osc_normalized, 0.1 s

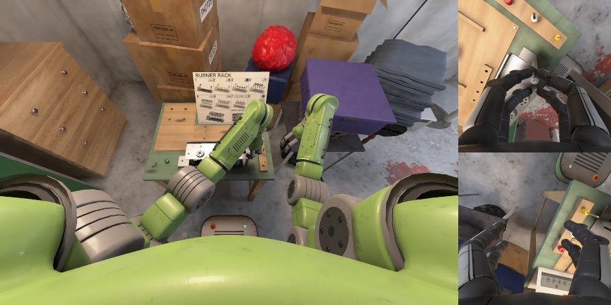R 488 -327 142, 0 0 -100, -35 94 0, 98, tips 18 -57 147, 18 56 147, -18 56 147, -18 -57 147. L 437 -96 158, -1 0 -100, -84 -54 1, 7, tips 18 11 146, 18 -11 146, -18 -11 146, -18 11 146. Base. Head 0 62. Camera 97 -2 791, 47 0 -88, 0 -100 0

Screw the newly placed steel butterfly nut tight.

[0.000, 0.000, 0.000, 0.000, 0.000, 0.000, -0.56, 0.000, 0.000, 0.000, 0.000, 0.000, 0.000, 0.000, 0.000, 0.000, 0.000, 0.000, 0.000, 0.000, -0.003, 0.045, 0.001, 0.001, 0.021, 0.94, 0.000, 0.000, 0.000, 0.000, 0.000, 0.000, 0.000, 0.000, 0.000, 0.000, 0.000, 0.000, 0.000, 0.000, 0.000, 0.000, 0.000]
